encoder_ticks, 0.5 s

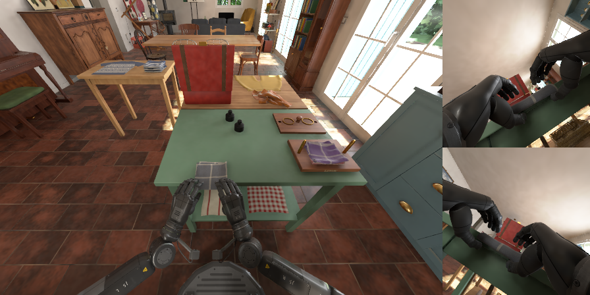R joints 7 25 -58 107 -107 -42 117, 410 6 2, 87 36 -34, 32 13 94, 45, tips 15 17 124, 21 77 125, 4 77 125, -13 78 121, -28 80 110. L joints 0 37 -46 111 -116 -39 134, 411 86 1, 87 -37 -34, -31 13 -94, 45, tips 15 -17 125, 21 -77 125, 4 -77 125, -13 -78 121, -28 -80 109. Torso joints 238. Base. Head 0 40. Camera 120 0 529, 70 0 -71, 0 -100 0
2127,2334,1391,3260,833,1575,3384,45,15,17,124,21,77,125,4,77,125,-13,78,121,-28,80,110,2043,2465,1519,3309,733,1610,3572,45,15,-17,125,21,-77,125,4,-77,125,-13,-78,121,-28,-80,109,238,0,0,2048,2047,2504

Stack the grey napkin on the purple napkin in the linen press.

2140,2326,1417,3282,878,1611,3343,45,15,17,124,21,77,125,4,77,125,-13,78,121,-28,79,110,2056,2461,1546,3334,778,1652,3537,45,15,-16,124,21,-77,125,4,-77,125,-12,-78,121,-28,-79,109,238,0,0,2048,2048,2504
